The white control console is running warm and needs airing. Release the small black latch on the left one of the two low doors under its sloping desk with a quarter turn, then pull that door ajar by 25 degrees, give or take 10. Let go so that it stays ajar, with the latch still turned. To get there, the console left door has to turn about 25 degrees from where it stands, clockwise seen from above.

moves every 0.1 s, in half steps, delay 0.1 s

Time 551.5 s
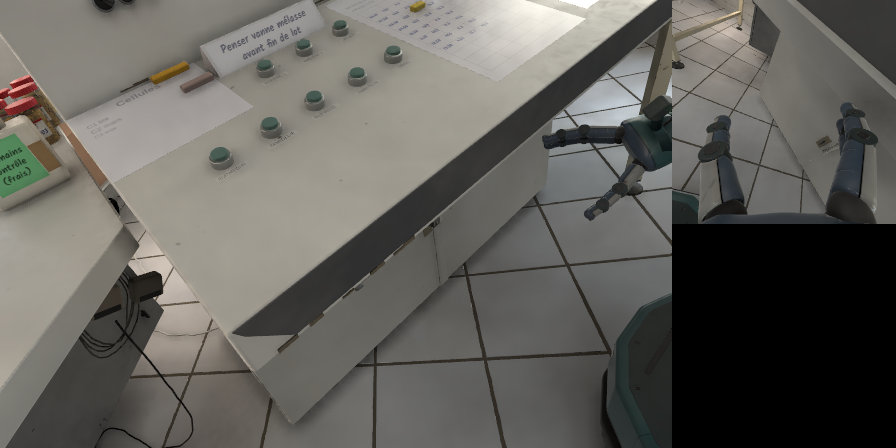C538 R561593368406535507490457590106t500437622i510562623m490562623e617516364

hold
R500502500
R500512500e500512500
R500522500e502524499
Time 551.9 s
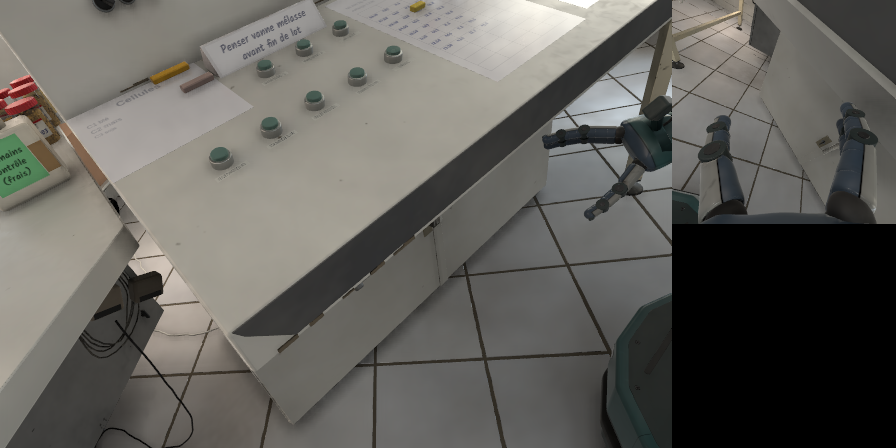C538 R561593368406535507490457590106t500437622i510562623m490562623e617516364

R500532500e502534499
R500542500e498542501
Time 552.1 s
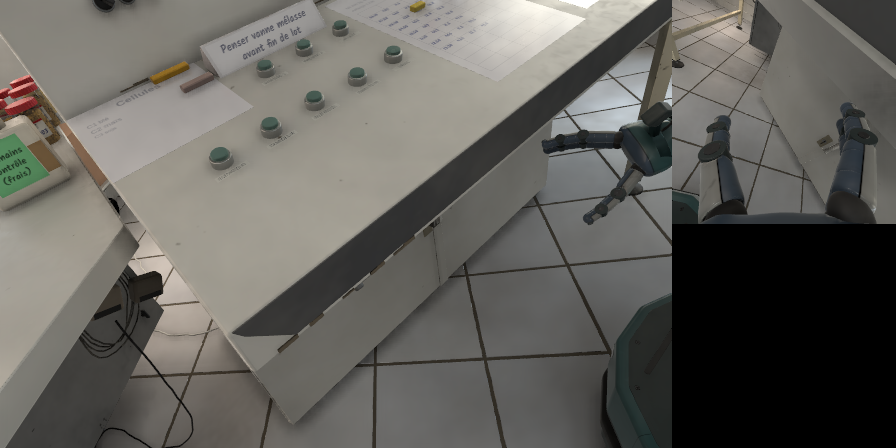C538 R561595368406535507490457590106t500437622i510562623m490562623e617519364

R500552500e494552502
R503552501e494554502
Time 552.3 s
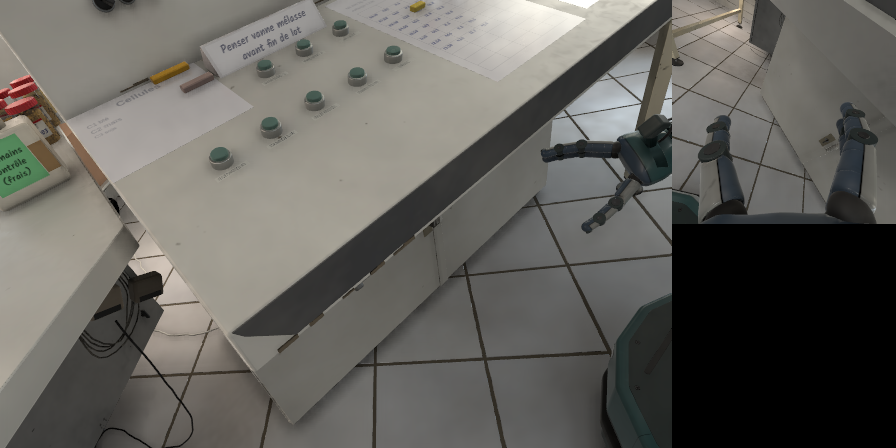C538 R561600368406535507490457590106t500437622i510562623m490562623e617523364

R503544501e495542504
R500538500e498540501
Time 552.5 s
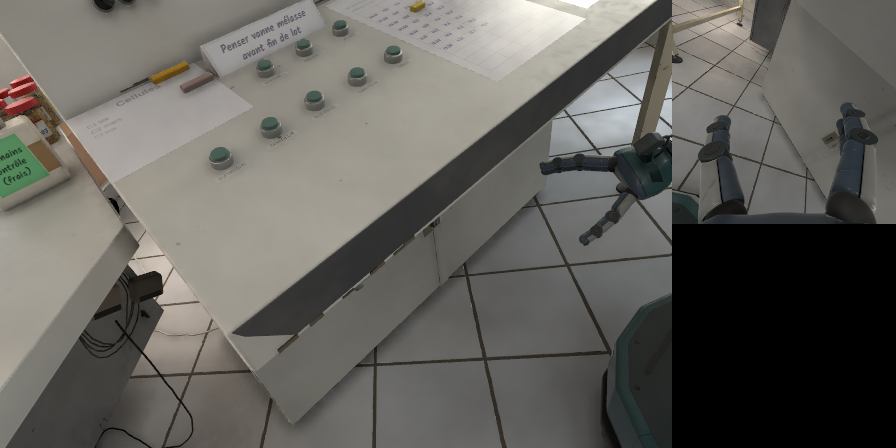C538 R561606369406535507490457590106t500437622i510562623m490562623e616529364

R498544501e500542500
R500544500e502544499
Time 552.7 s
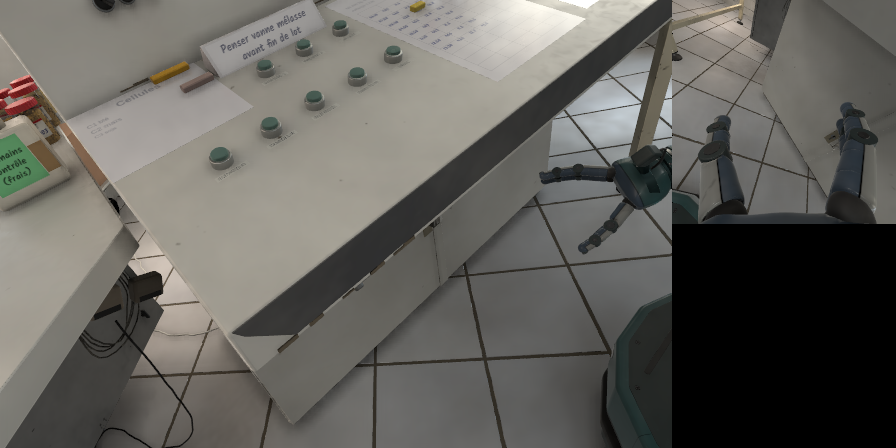C538 R561611369406535507490457590106t500437622i510562623m490562623e616534364

R502544499e502544499
R502546499e500546500
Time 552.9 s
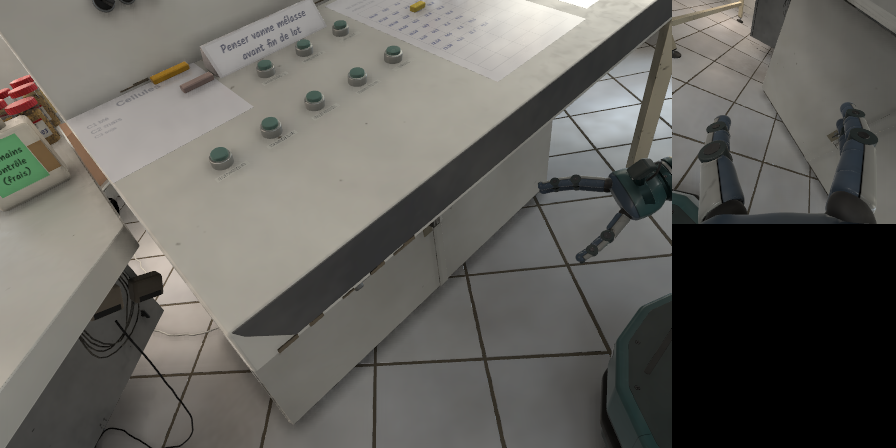C538 R561616369406535507490457590106t500437622i510562623m490562623e616539364

R500544500e500546500
R500544500e502544499
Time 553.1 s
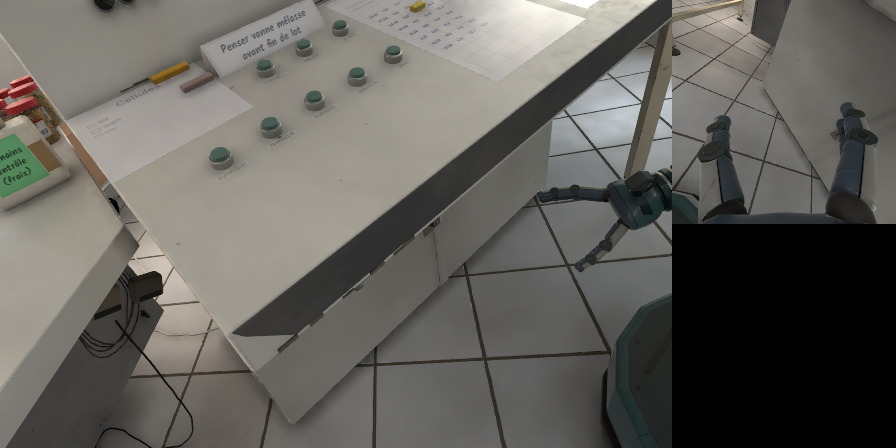C538 R561621368406535507490457590106t500437622i510562623m490562623e616544364

R500546500e502546499
R500544500e502544499
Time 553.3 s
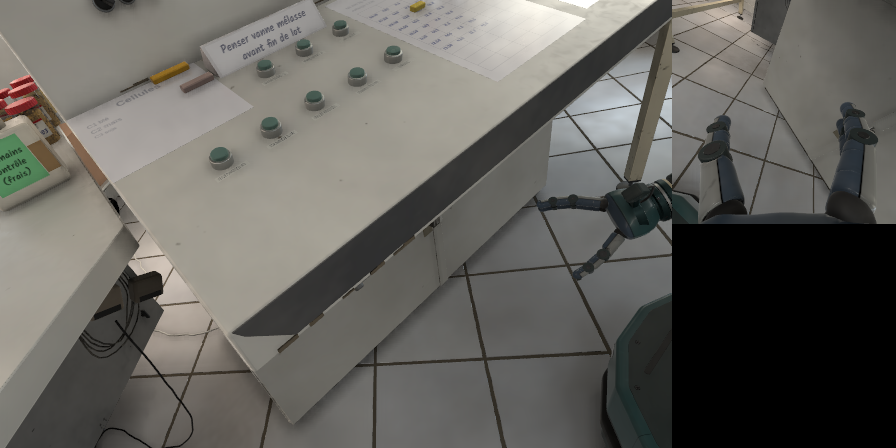C538 R561626368406535507490457590106t500437622i510562623m490562623e616549364

R500542500e500542500
R500542500e498542501
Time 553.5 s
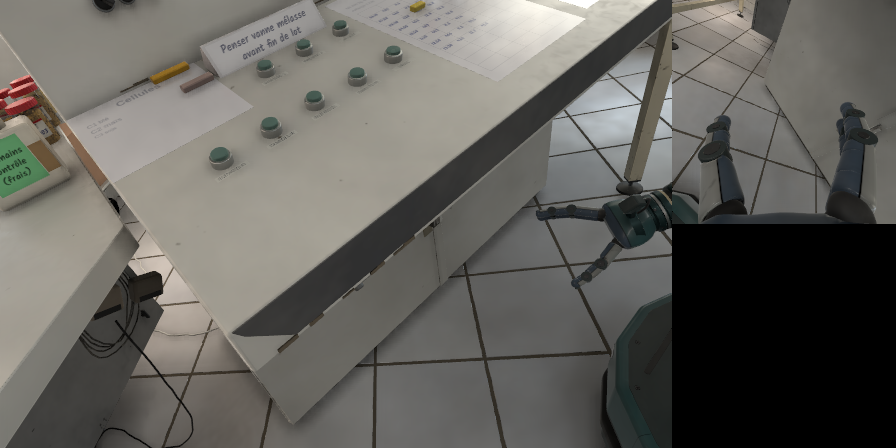C538 R561631368406535507490457590106t500437622i510562623m490562623e616554364

R500542500e502542499
R500534500e509536497
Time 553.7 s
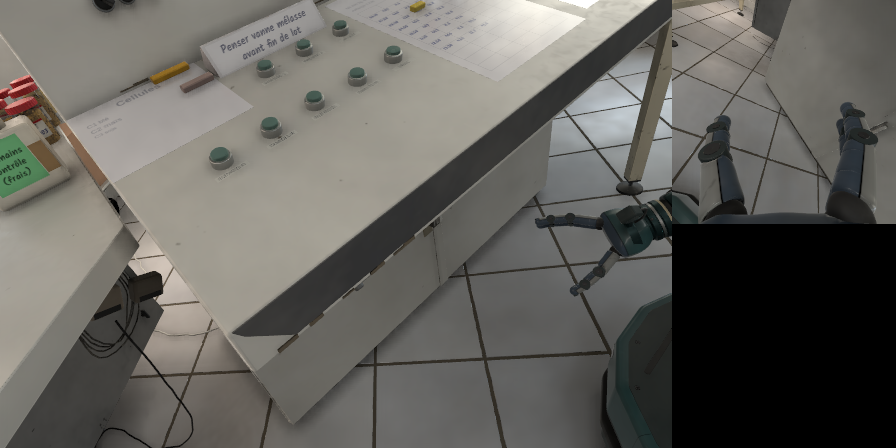C538 R561635368406535507490457590106t500437622i510562623m490562623e616558364

R500524500e510524499
R500512500e504512499
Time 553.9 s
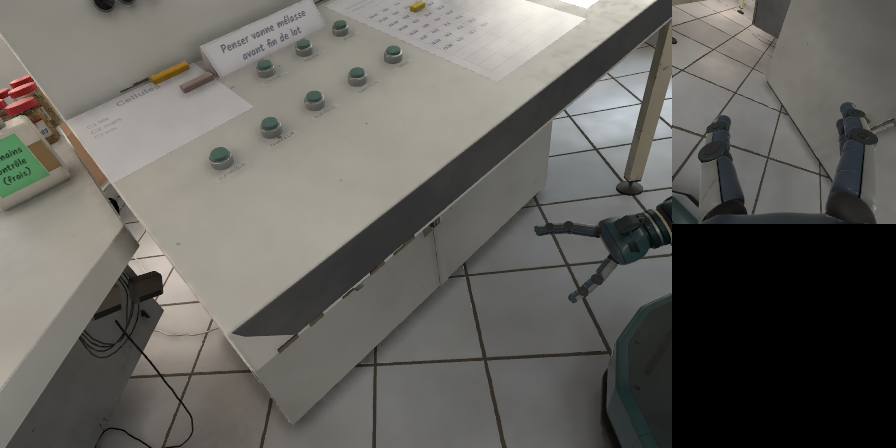C538 R561639368407535507490457590106t500437622i510562623m490562623e617562364

hold
hold
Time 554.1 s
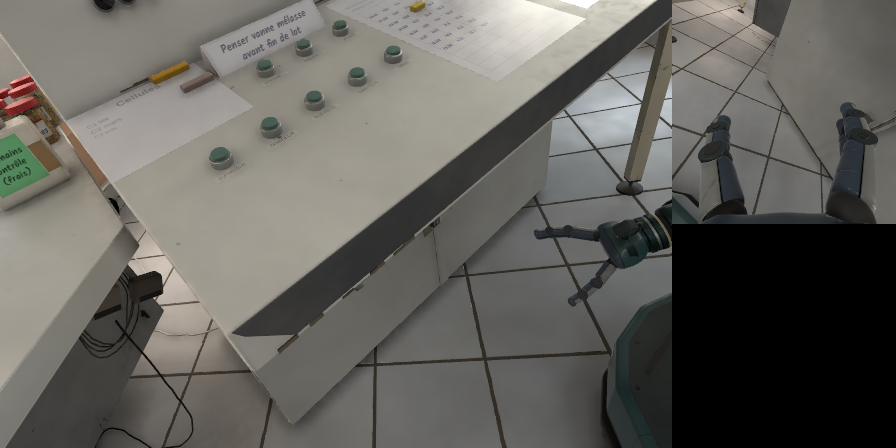C538 R561641368406535507490457590106t500437622i510562623m490562623e618564364

hold
hold
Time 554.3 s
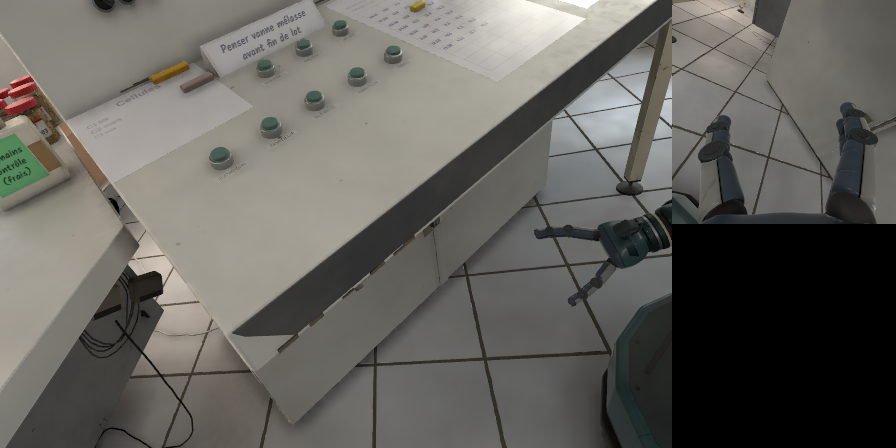C538 R561641368406535507490457590106t500437622i510562623m490562623e617564364

R494506515497508503500t500505500i500495500m500495500
R484514528493516504500t500512500i500488500m500488500
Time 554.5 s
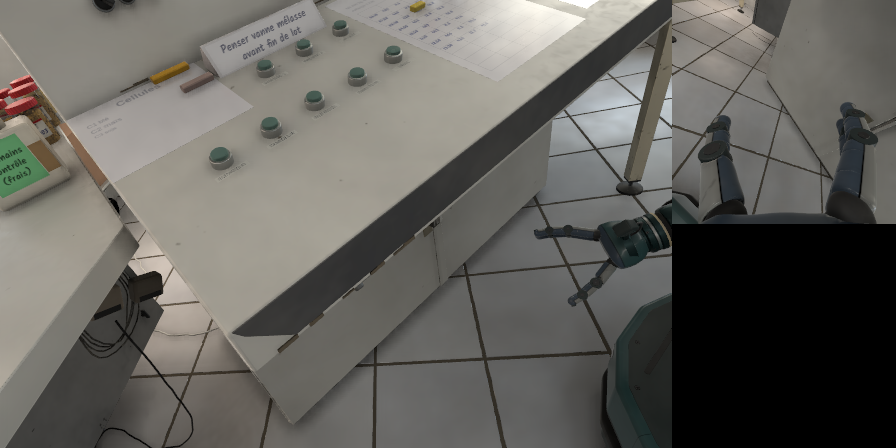C538 R561641368406535507490457590106t500437622i510562623m490562623e617564364

R477522544490524508500
R470526554489530510500t500510499i500490499m500490499
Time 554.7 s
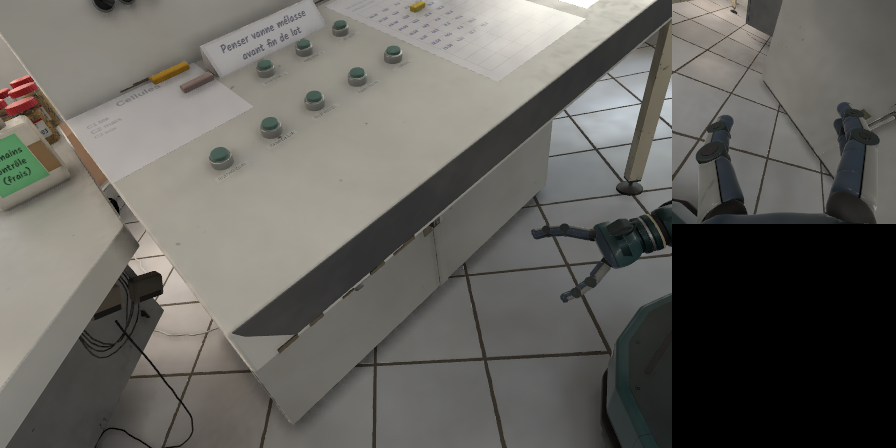C538 R559642372406533511496459591101t500442623i510557624m490557624e616566364

R468528561488534508500t500507499i500490499m500490499
R469530563486534509500t500506500i500489500m500489500
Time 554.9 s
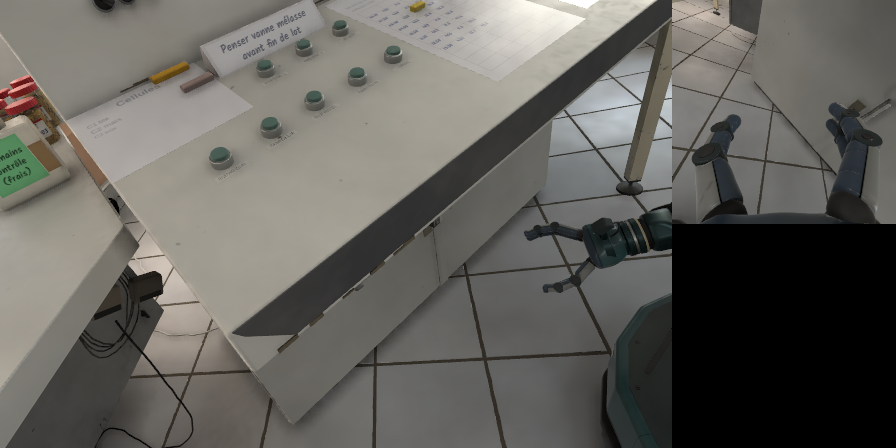C538 R556645378407531520508463593087t500449622i510550623m490550623e612570366

R467530566486534509500t500505500i500488500m500488500
R465530566486534509500t500506500i500487500m500487500
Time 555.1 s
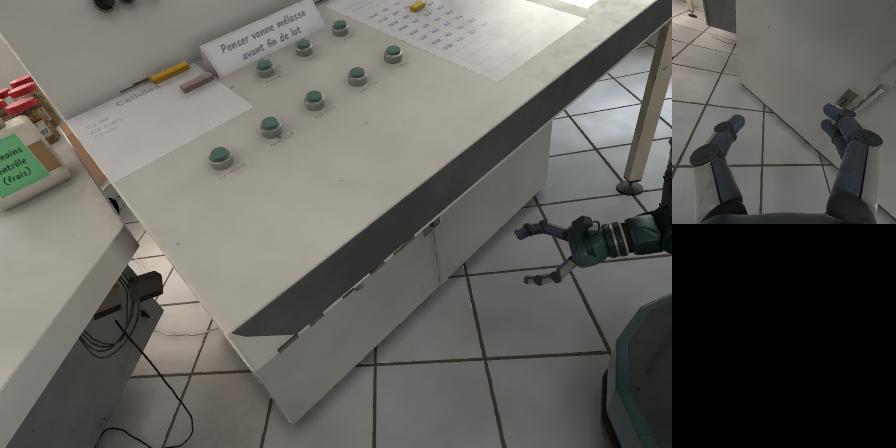C538 R553647383408530527517467593079t500452622i510546623m490546623e609575367

R466532568486534509500t500507500i500488500m500488500e446534522
R465532571486534509500t500508500i500488500m500488500
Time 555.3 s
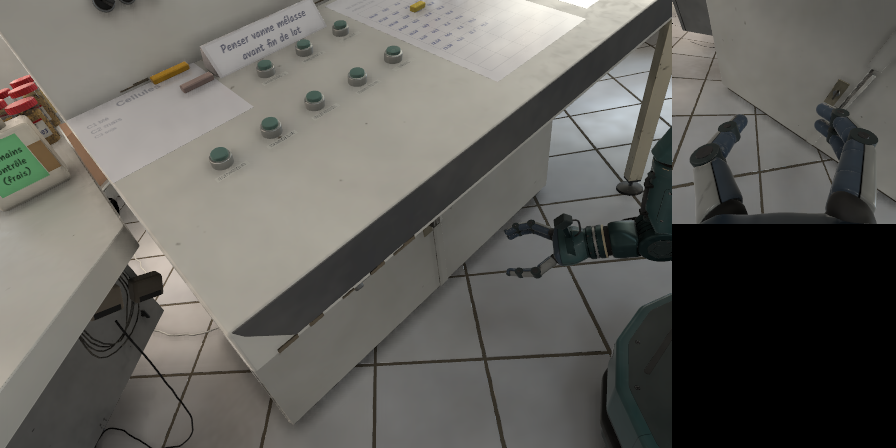C538 R549651392412528539533474591067t500455622i510537623m490537623e606579368

R463532573485534507500t500509500i500488500m500488500
R465530577485534507500t500509500i500488500m500488500
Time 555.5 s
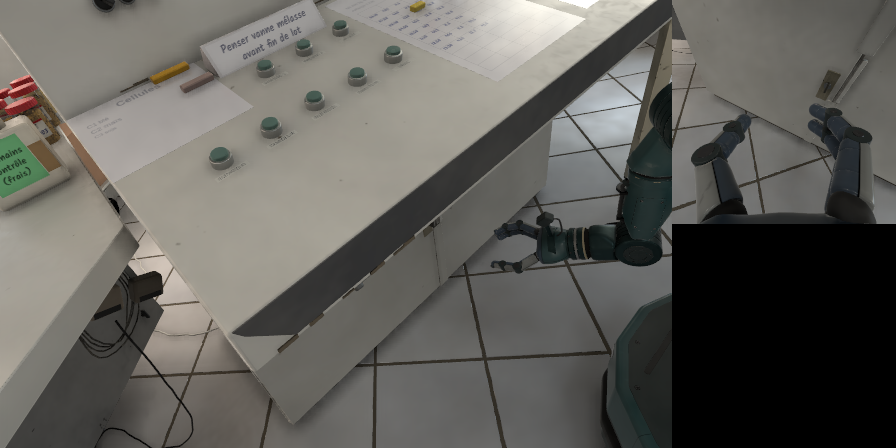C538 R546654398415527546541479589059t500459622i510532623m490532623e600583371

R465532579485534505500t500509500i500493500m500493500
R463534580485534505500t500512500i500495500m500495500
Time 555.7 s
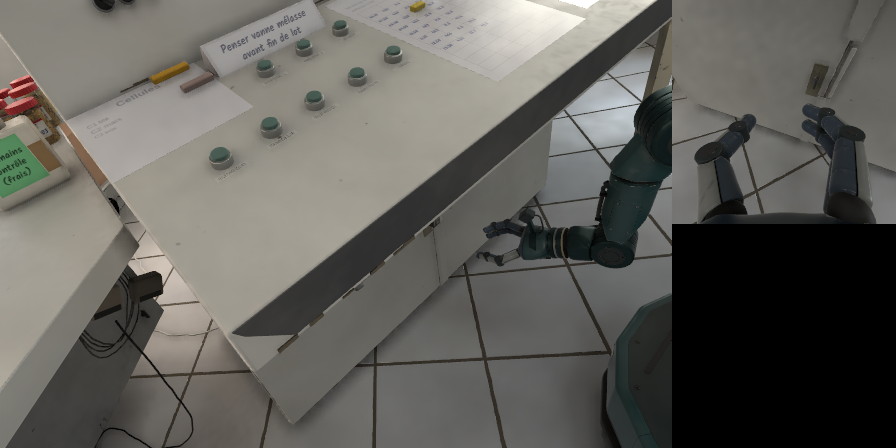C538 R542658407421528555553485584047t500464622i510525623m490525623e597587374

R466532575485532505500t500512500i500496500m500496500
R470528569487528504500t500512500
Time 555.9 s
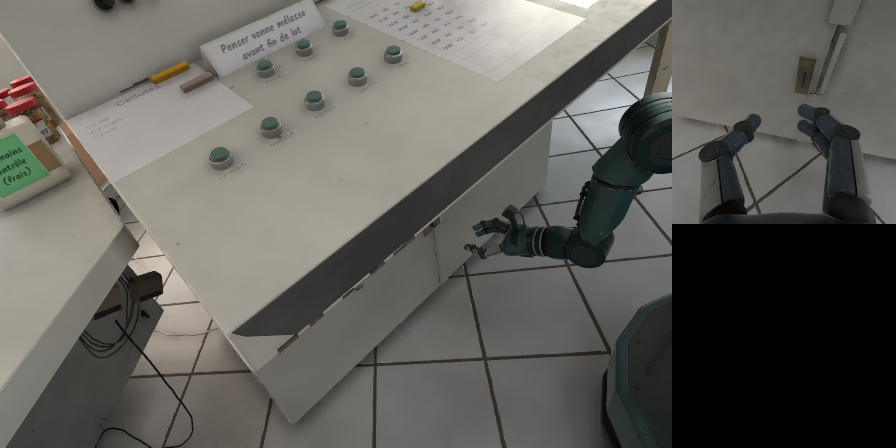C538 R538662418429530564565492575035t500471622i510520623m490520623e594590377

R476522554491522503500t500507498i500492498m500492498
R484514539492516503500t500503500i500499500m500499500
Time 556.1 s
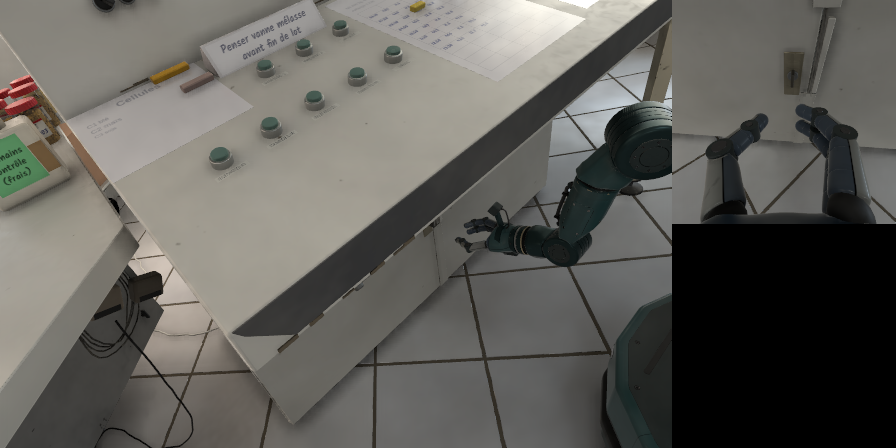C538 R534666425436532570573497568025t500478622i510518623m490518623e591594380

R492506522t500508497i500494498m500494498
Rt500501501i500503501m500503501
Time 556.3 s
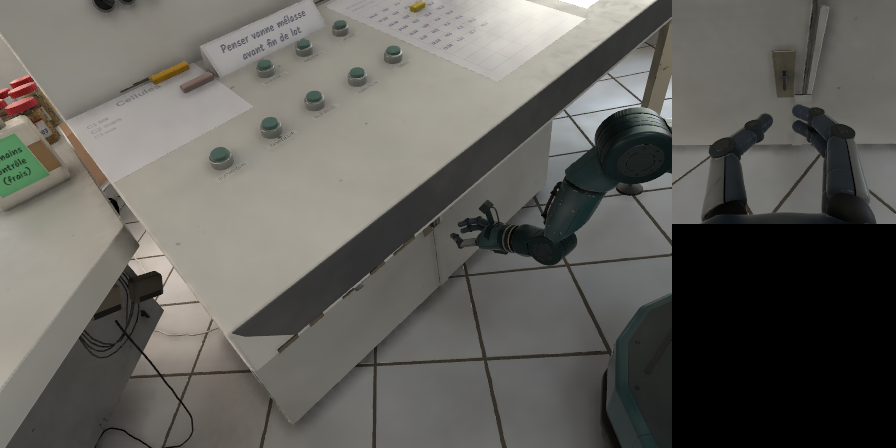C538 R533667429439533572576499565019t500481622i510515622m490515622e589596382

hold
R499498498
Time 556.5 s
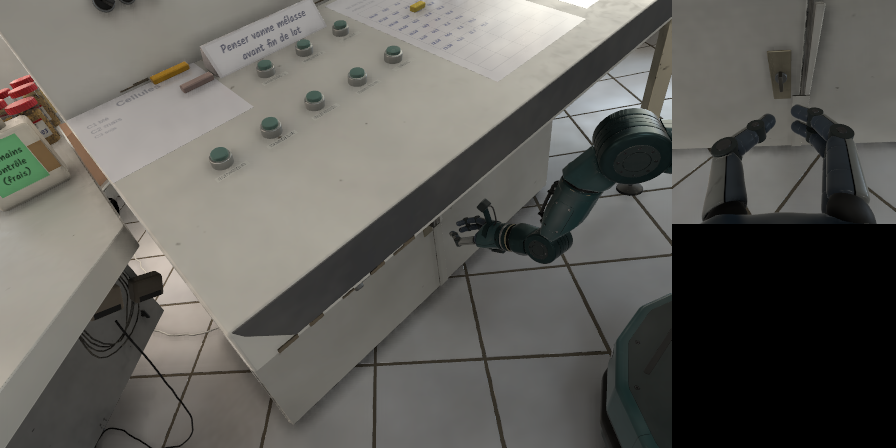C538 R532668431441534573578500563015t500484621i510514622m490514622e589597382

hold
hold
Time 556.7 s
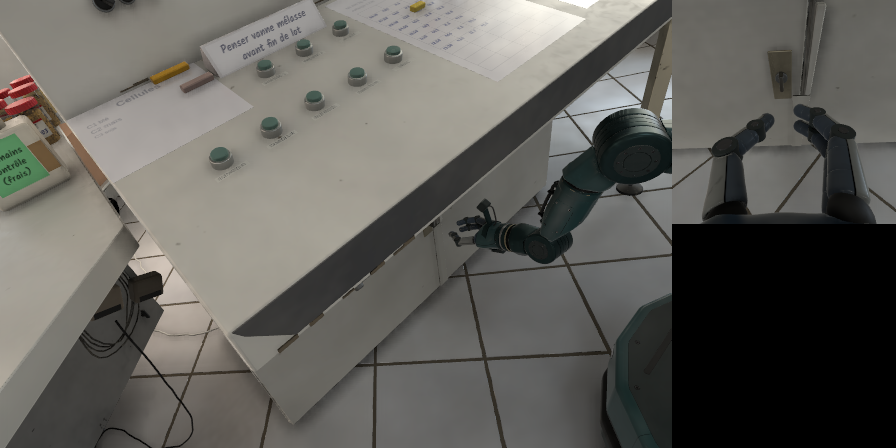C538 R532668431441534573578500563020t500483622i510517623m490517623e589596382

R491502511506500506500
R480506522515500512500
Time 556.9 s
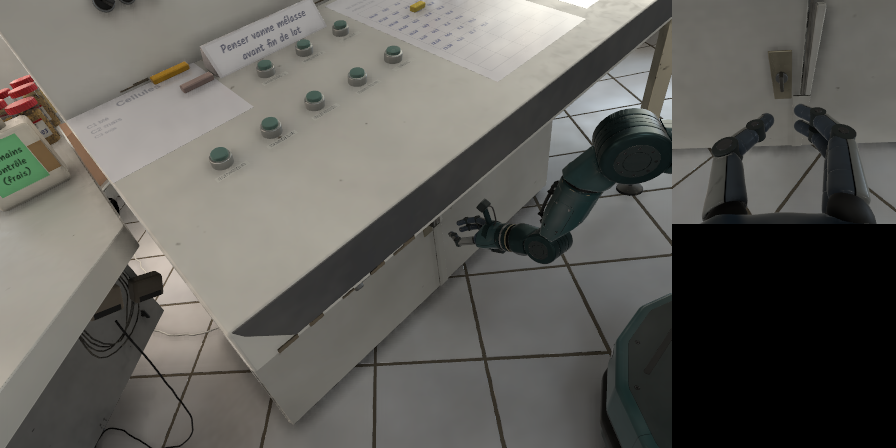C538 R532668431440533573578500563020t500483622i510517623m490517623e589596382

R470512531520500516500
R466512537523500520500
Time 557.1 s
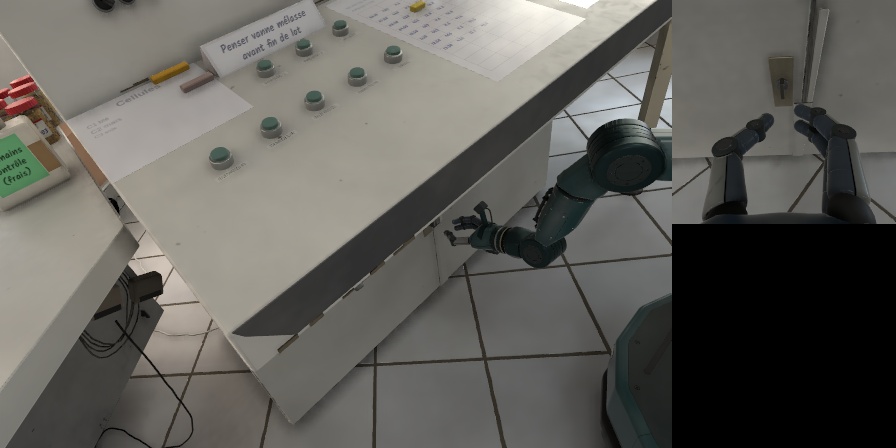C538 R529669434439525575578500563020t500483622i510517623m490517623e587601383

R466510537523500520500
R471508533523500518500
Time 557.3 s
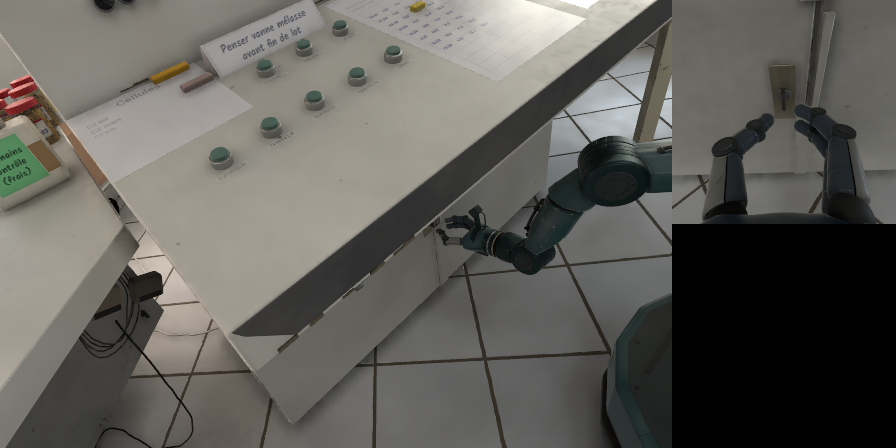C538 R525670439438514577578500563020t500483622i510517623m490517623e586609385

R477506527517500513500e501564508
R484502520510500509500
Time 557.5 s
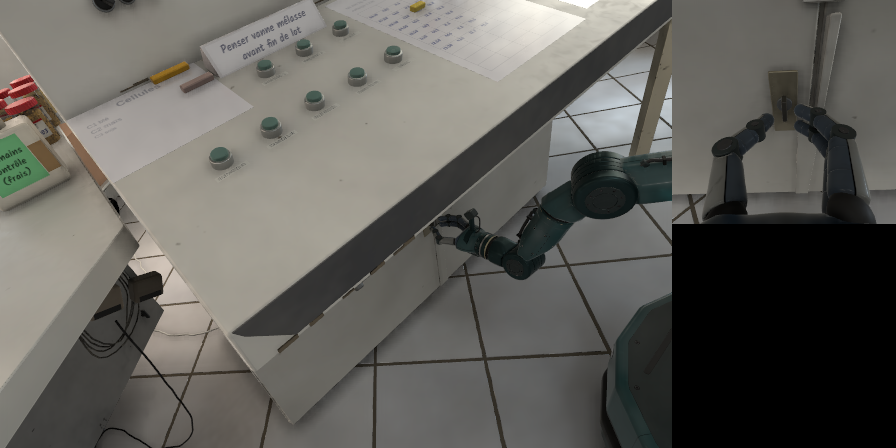C538 R522671442437504578578499563020t500482622i510517623m490517623e584617387

R490500514
R494500508
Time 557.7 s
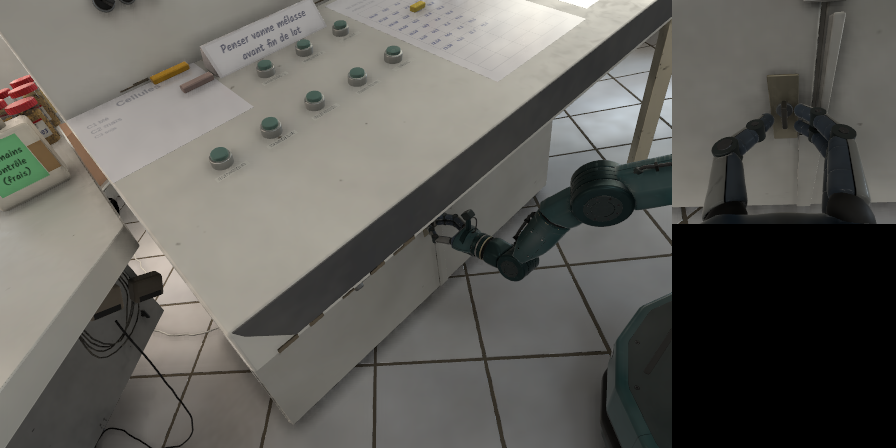C538 R520671444437501578578500563020t500483622i510517623m490517623e585622387

R497498503
hold
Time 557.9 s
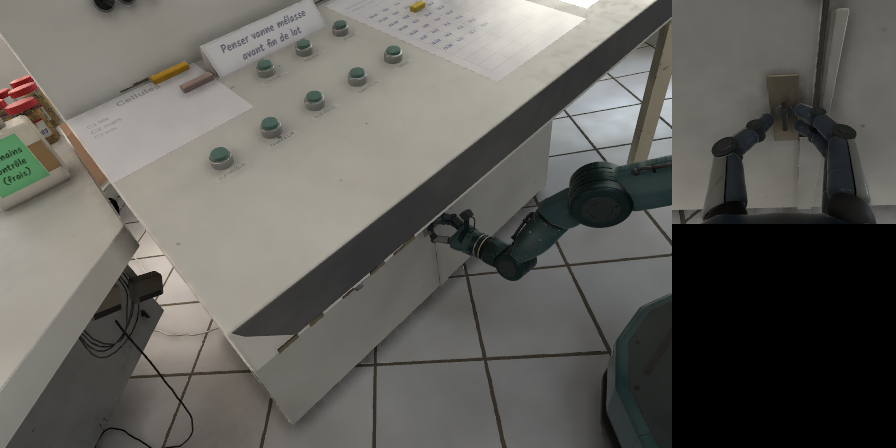C538 R520671445437500578578500563020t500483622i510517623m490517623e585623388

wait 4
R502496499
hold
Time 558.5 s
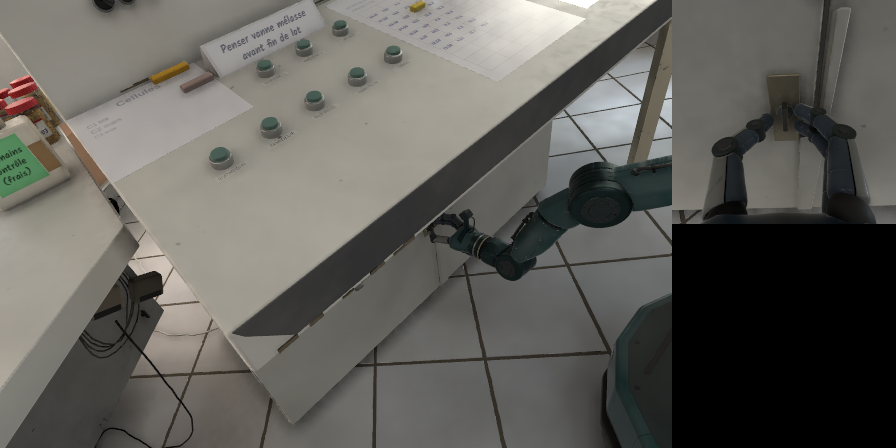C538 R520671445437501578578500563020t500483622i510517623m490517623e585623388

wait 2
Rt500505500i500495500m500495500
hold
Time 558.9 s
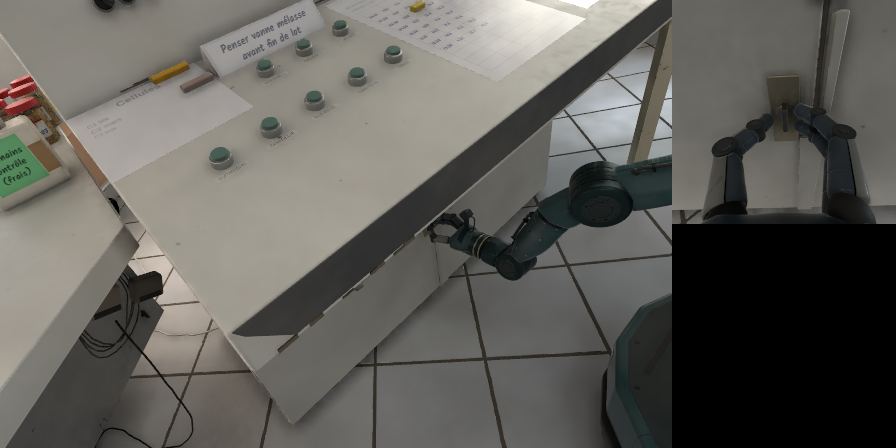C538 R520671445437501578578500563020t500483622i510517623m490517623e585623388

Rt500506500i500495500m500495500
Rt500506500i500495500m500495500
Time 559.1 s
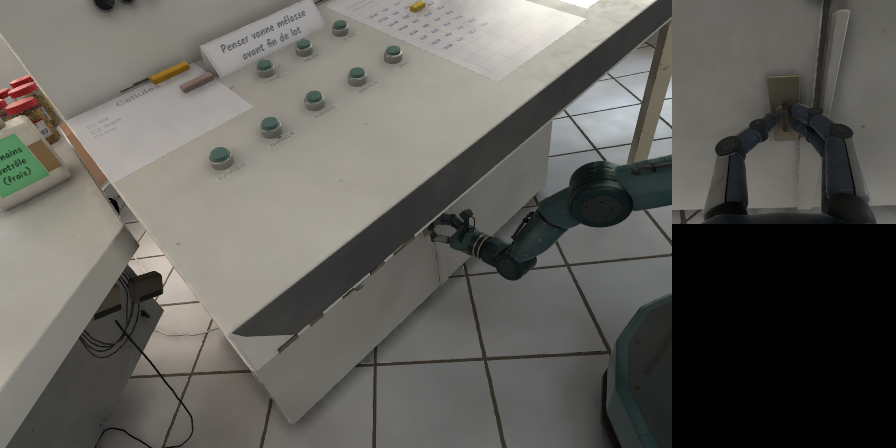C538 R520671445437501578578500563013t500486622i510513623m490513623e585623388

Rt500505500i500495500m500495500
Rt500505500i500495500m500495500
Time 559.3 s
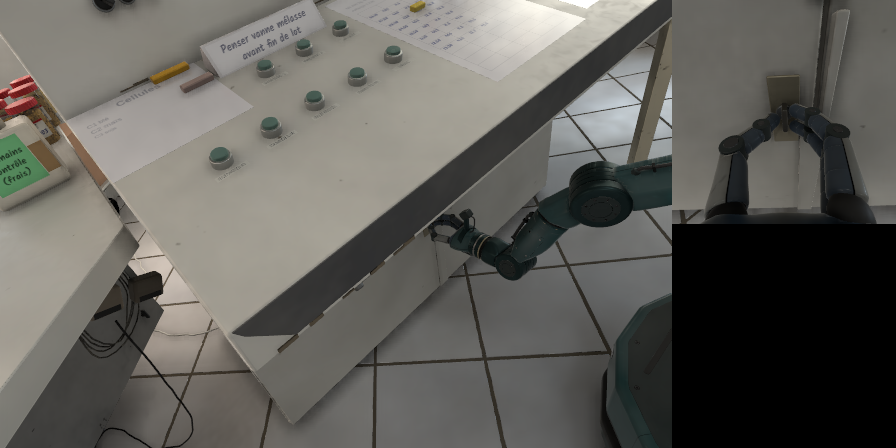C538 R520671445437501578578500563007t500490622i510511623m490511623e585623388

Rt500506500i500494500m500494500
Rt500506497i500495498m500495498
Rt500518489i500485492m500486492
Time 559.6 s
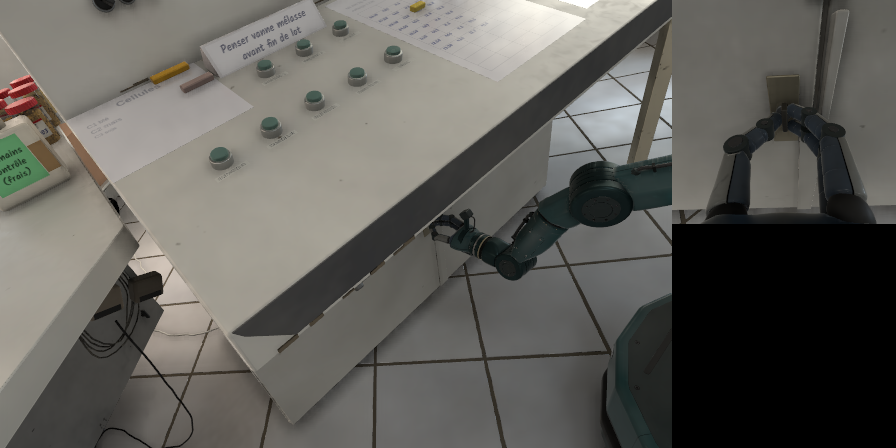C538 R520671445437501578578500563002t500492623i510509624m490509624e585623388

Rt500528479i500477486m500477486
Rt500530477i500475485m500475485
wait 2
R502498499490500514500t500529479
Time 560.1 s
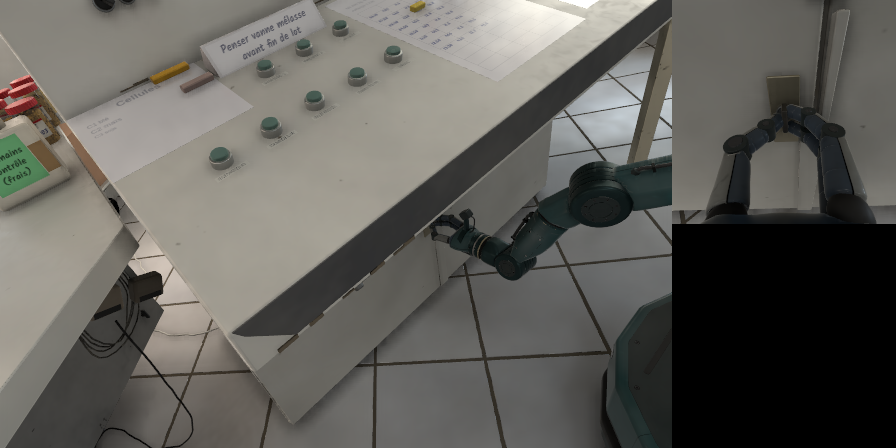C538 R520671445437501578578500563000t500494621i510508623m490508623e585623388

R502498499475500532500
R500498500458500552500
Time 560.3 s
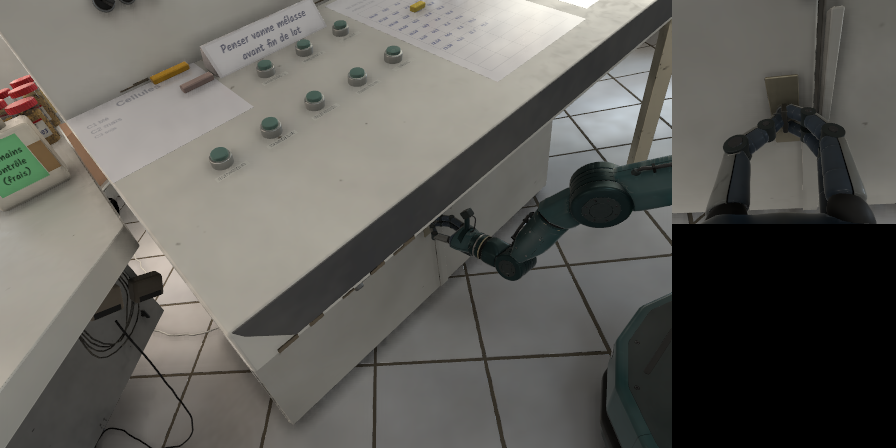C538 R520671445437500578578509562000t500494621i510508623m490508623e585623388

R500498500446500567500
R502498499440500573500
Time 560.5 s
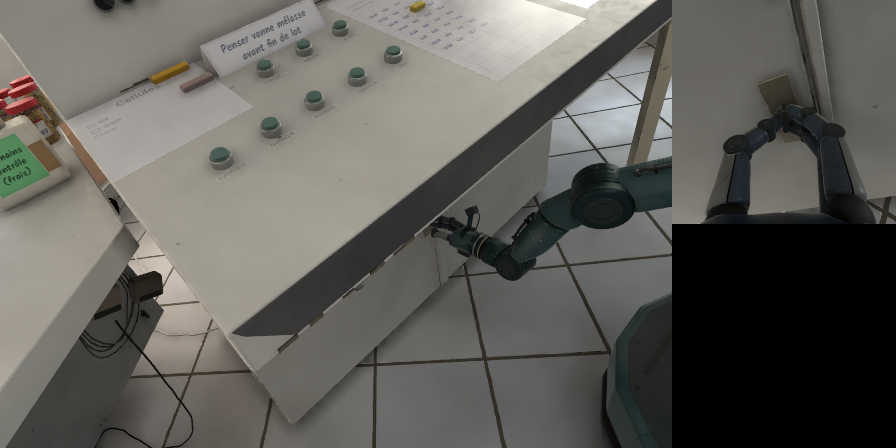C538 R520671445437500578575528560000t500494621i510508623m490508623e585624388

R502498499437500576500
R502500499436500579500
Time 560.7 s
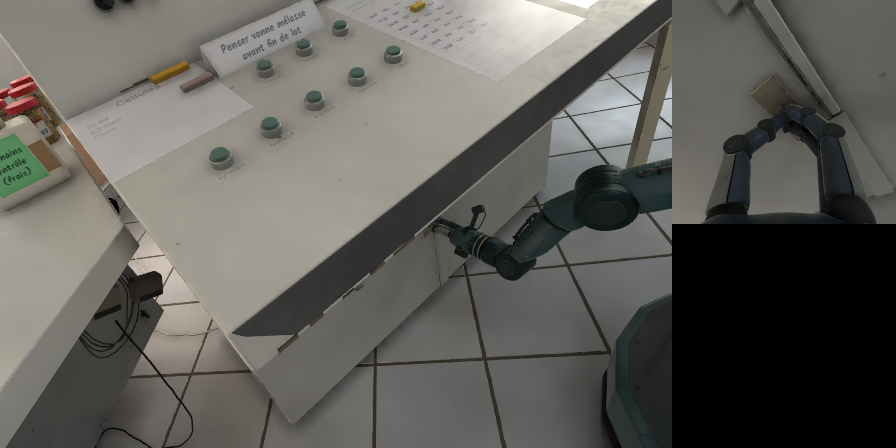C538 R520671445437500578558567547000t500494621i510508623m490508623e587625387

R502500499438500578500
R502500499444500567500
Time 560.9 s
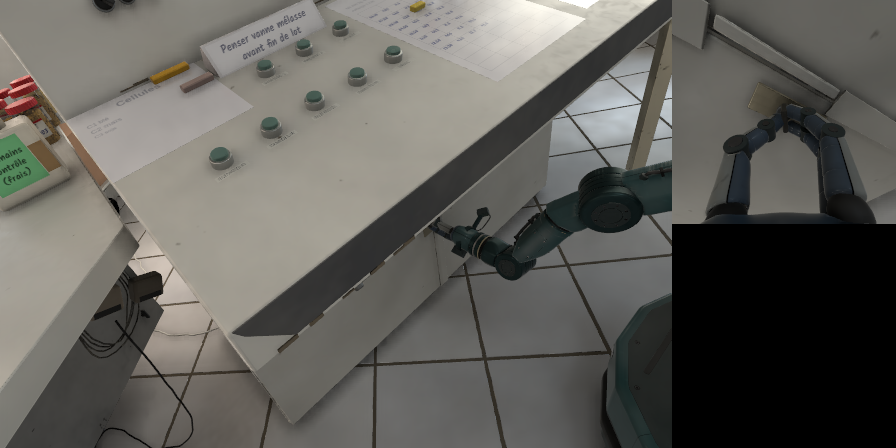C538 R520671445437500578535590528000t500494621i510507623m490508623e588626387

R500500500453498556500
R502500499465500541500
